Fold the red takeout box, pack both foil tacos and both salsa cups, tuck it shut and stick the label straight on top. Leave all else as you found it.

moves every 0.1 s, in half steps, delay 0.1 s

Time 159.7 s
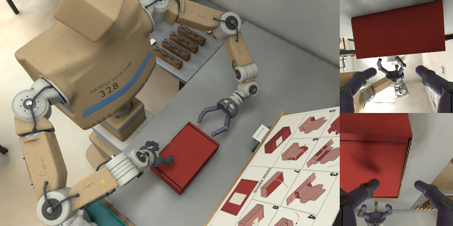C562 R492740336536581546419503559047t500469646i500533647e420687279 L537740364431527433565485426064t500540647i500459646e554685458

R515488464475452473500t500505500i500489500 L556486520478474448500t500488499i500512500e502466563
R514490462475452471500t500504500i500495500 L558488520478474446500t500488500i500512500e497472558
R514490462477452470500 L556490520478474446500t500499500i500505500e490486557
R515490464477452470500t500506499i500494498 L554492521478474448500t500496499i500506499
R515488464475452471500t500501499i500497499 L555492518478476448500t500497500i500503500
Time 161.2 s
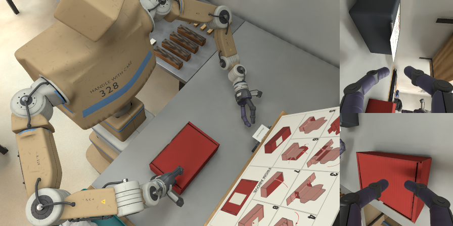C562 R503733310541581542447559439025t500479646i500521646e420675277 L582749370515511402511401491024t500521646i500480646e546700470

hold
hold
L513500485t500496500i500504500
L528500471t500495499i500508498
L532500468t500497500i500503500
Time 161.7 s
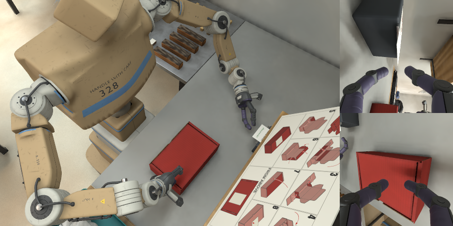C562 R503733310541581542447559439025t500479646i500521646e420675277 L585749367515511402510401491022t500520646i500481647e546702465

L527500474t500494498i500509497
L515496484t500501501i500499501
Lt500501501
hold
Lt500495500i500504500
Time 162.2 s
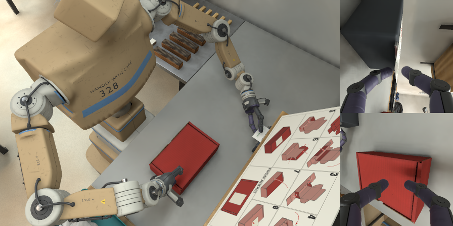C562 R503733310541581542447559439025t500479646i500521646e420675277 L590750363515511402511401491016t500517646i500484646e546704460

Li500505500
Lt500495500i500505500
Lt500495500i500505500
Lt500495500i500505500
Lt500495500i500505500
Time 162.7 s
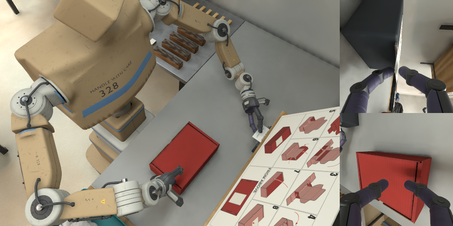C562 R503733310541581542447559439025t500479646i500521646e420675277 L590750363515511402511401491003t500510646i500490647e546704460

Lt500497500i500503500
Lt500494497i500508496
Lt500486492i500521488
Lt500478486i500532478
Lt500477486i500533477
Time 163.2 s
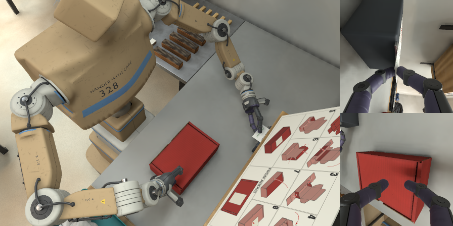C562 R503733310541581542447559439025t500479646i500521646e420675277 L590750363515511402511401491000t500507645i500494646e546704460

L495496505i500533477
L485484514i500532478
L471470525
L457456538503500503500
L453440539506500509500e517430566
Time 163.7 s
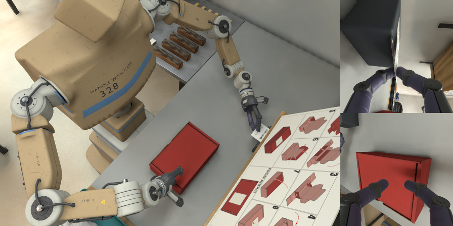C562 R503733310541581542447559439025t500479646i500521646e420675277 L586746366516511402511401490000t500506645i500495645e548697470

L443430531509502512500
L431428521511502514500
L414442499511502512500
L402462473508504510500
L400476455506504509500
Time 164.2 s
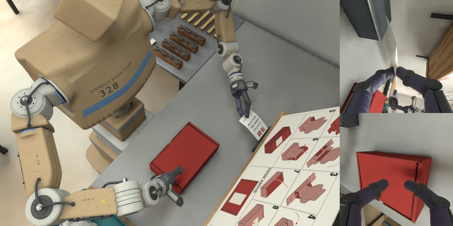C562 R503733310541581542447559439025t500479646i500521646e420675277 L568731371514522403521404482000t500506645i500495645e549682483

L400480448506502507500
L403484450505502505500e515510456
L400486448506502507500
L400486448506502507500
L401486450506502507500
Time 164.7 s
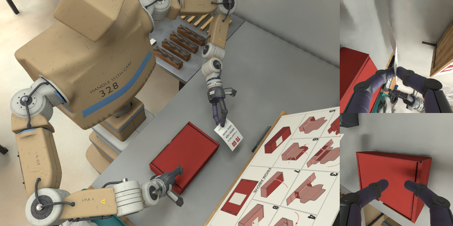C562 R503733310541581542447559439025t500479646i500521646e420675277 L541727357511528405527407476000t500506645i500495645e552686471

L401486450506502507500
L401486450506500507500e502526409
L403486450506500507500e496524400
L405486451505502505500e488524400
L421488460505502505500e486518417
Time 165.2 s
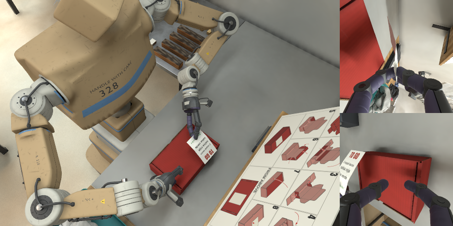C562 R503733310541581542447559439025t500479646i500521646e420675277 L515724343508534406533410470000t500506645i500495645e551693448

L436490471e485512432
L464494485
L487498499500500500500
hold
hold
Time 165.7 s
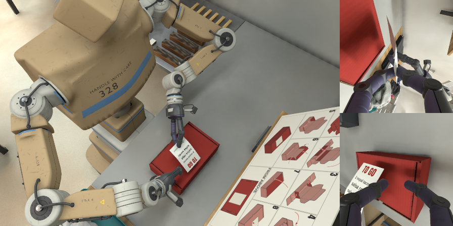C562 R503733310541581542447559439025t500479646i500521646e420675277 L504723338507536407534412468000t500506645i500495645e549696438

L498498502
hold
L498508502
L499526504
L497538505
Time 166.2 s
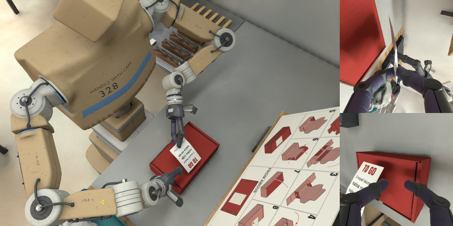C562 R503733310541581542447559439025t500479646i500521646e420675277 L504725338507536407535412468000t500506645i500495645e548698439

L497540505500500500500
R510498516 L493540506506500507500
R529498539 L490538508514500517500
R548498557 L490534508519500522500
R556498567 L493524508522500524500
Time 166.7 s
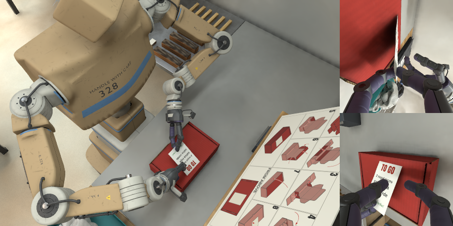C562 R509734316541581543447559439025t500479646i500521646e427675279 L503736339503544410543419461000t500506645i500495645e547699439

R554508568 L495516505524502525500
R543522556 L499512504524502525500
R527534539 L499510504521500520500
R508538517 L499504504512500510500
R490530512
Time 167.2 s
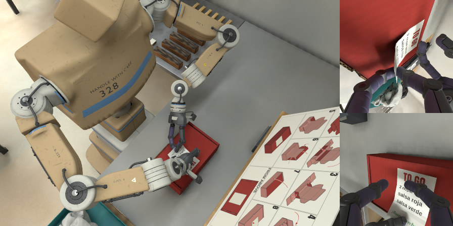C562 R519741329541581542447559439025t500479646i500521646e438679287 L502740340493558419557435449000t500506645i500495645e550689435

R476510522
R467502528
R469500525i500502501
R479504517
R490514508
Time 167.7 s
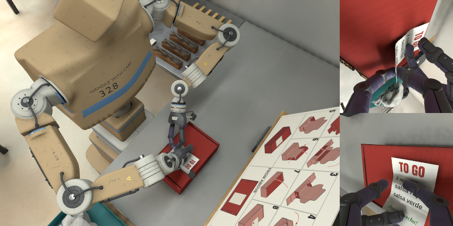C562 R513743334542581542447559439022t500479646i500517645e434683285 L502740340493559419556436448000t500506645i500495645e551688435

R495516503i500506502 Lt500488494i500517491
R497512503i500509503 Lt500500499i500501500
R499510504500500500500i500512504 Lt500502500i500498500
R499508504i500515504 Lt500504500i500496500
Ri500516505 Lt500511501i500490500
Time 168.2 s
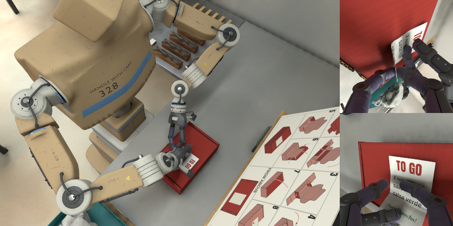C562 R513744334541581541447558439017t500479646i500513644e434683285 L502741340493559419556436448000t500508645i500492646e551688435

Ri500518505 Li500488500
Ri500519505 Lt500507501i500488500
Ri500521505 Lt500503500i500491500
Ri500522505
Ri500523506 Lt500501500
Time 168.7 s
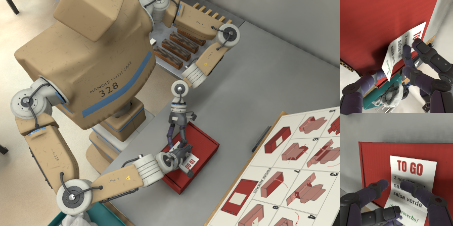C562 R513744334541581542447559439019t500479646i500514644e434683285 L502740340493559419556436448025t500519646i500478646e551688435

Ri500524506 L493496504503500503500i500499500
Ri500526506 L489494507506500507500
Ri500527505 L484492512508500510500i500501500
Ri500528505 L479492515509500512500
Ri500529505 L477492517508502510500i500501500
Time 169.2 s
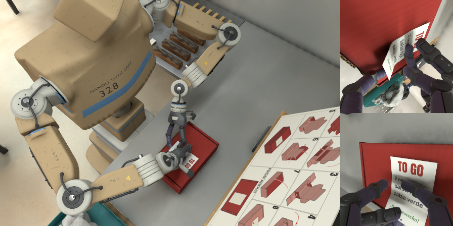C562 R513743334541581542447559439020t500479646i500516645e434683285 L501740341490562422560442446023t500519646i500479647e551686433

Ri500530505 L476490520508502508500
Ri500530505 L481490516508500507500
Ri500531505 Li500501500
Ri500531505
Ri500532505
